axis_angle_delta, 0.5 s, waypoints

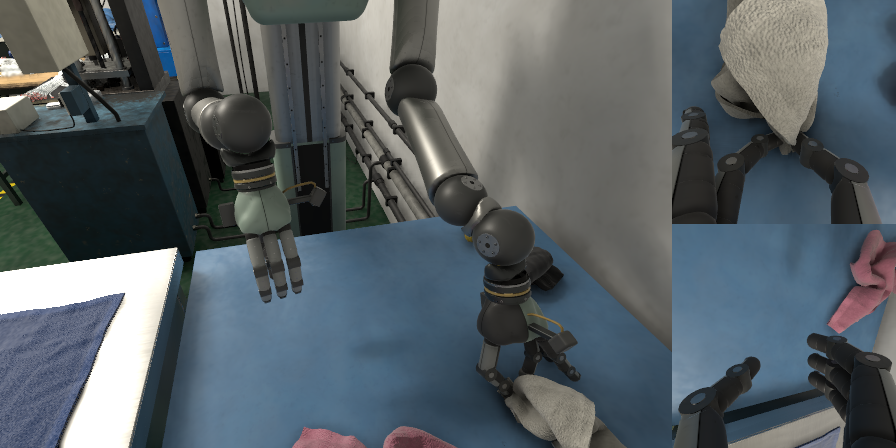R 525 -126 982, 37 6 -93, 92 14 37, 50, tips 0 -35 145, 23 32 146, 0 33 147, -23 33 146. L 698 206 859, 44 8 -89, 12 -99 -3, 4, tips 0 15 144, 23 -86 142, 0 -6 147, -23 -90 140. Base. Camera 904 -99 1378, -77 14 -62, 19 98 -2

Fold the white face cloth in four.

right position: 0.0 0.0 0.0; rotation: 0.95 0.12 -0.30 0.3; gripper: 5.0; thumb: 0.0 -0.1 0.0; index: 0.0 0.1 0.0; middle: 0.0 0.0 0.0; ring: 0.0 0.0 0.0
left position: -1.6 -0.2 3.5; rotation: 0.69 0.09 0.72 0.9; gripper: 0.0; thumb: 0.0 -2.4 -1.2; index: 0.0 -0.2 -0.2; middle: 0.0 3.5 -2.4; ring: 0.0 0.0 0.0
base: 0.0 -0.1 0.0
